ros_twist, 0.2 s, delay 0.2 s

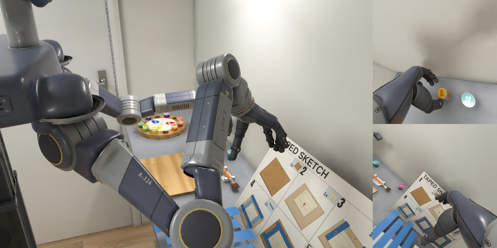R 474 -257 304, 0 0 -100, 100 -1 0, 96, tips 15 -12 123, 21 106 124, 4 106 125, -13 107 122, -28 104 102. L 703 227 74, 0 1 -100, -85 -52 -1, 42, tips 15 -18 124, 24 -75 125, 6 -76 125, -10 -40 66, -21 -39 59. Base. Camera 47 -776 673, 39 82 -41, 90 -44 -2

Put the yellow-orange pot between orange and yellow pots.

right_twist: {linear: {x: 0.000, y: 0.000, z: 0.000}, angular: {x: 0.00, y: 0.00, z: 0.00}}
right_gripper: {position: 0.096}
right_thumb: {thumb_x: 0.000, thumb_y: 0.000, thumb_z: 0.000}
right_index: {index_x: 0.000, index_y: 0.000, index_z: 0.000}
right_middle: {middle_x: 0.000, middle_y: 0.000, middle_z: 0.000}
right_ring: {ring_x: 0.000, ring_y: 0.000, ring_z: 0.000}
right_little: {little_x: 0.000, little_y: 0.000, little_z: 0.000}
left_twist: {linear: {x: -0.004, y: 0.000, z: -0.067}, angular: {x: 0.00, y: 0.00, z: 0.00}}
left_gripper: {position: 0.042}
left_thumb: {thumb_x: 0.000, thumb_y: 0.000, thumb_z: 0.000}
left_index: {index_x: 0.000, index_y: 0.000, index_z: 0.000}
left_middle: {middle_x: 0.000, middle_y: 0.000, middle_z: 0.000}
left_ring: {ring_x: 0.000, ring_y: 0.000, ring_z: 0.000}
left_little: {little_x: 0.000, little_y: 0.000, little_z: 0.000}
cmd_vel: {linear: {x: 0.000, y: 0.000}, angular: {z: 0.00}}
